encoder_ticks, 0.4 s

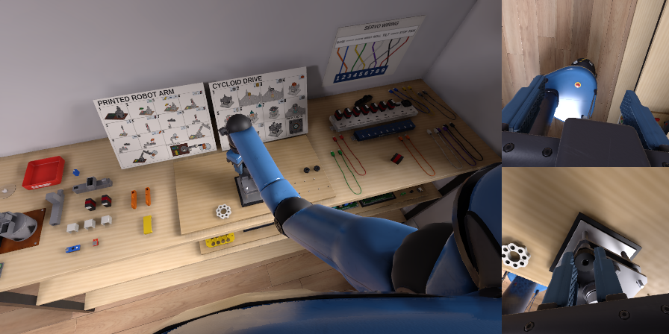R joints -11 28 69 0 -97 152, 594 -112 985, 0 0 -100, 64 -77 0, 23. L joints 86 -2 115 0 -113 0, 102 547 1012, 0 1 -100, 100 -8 0, 94. Torso joints 845. Base. Head -15 57. Camera 97 -18 1758, 53 -14 -84, -26 -97 0
1918,2370,2829,2047,946,3774,23,3028,2025,3357,2048,766,2043,94,845,0,0,2048,1879,2695

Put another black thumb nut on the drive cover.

1916,2372,2822,2046,949,3974,38,3028,2025,3357,2048,766,2043,94,845,0,0,2048,1880,2695
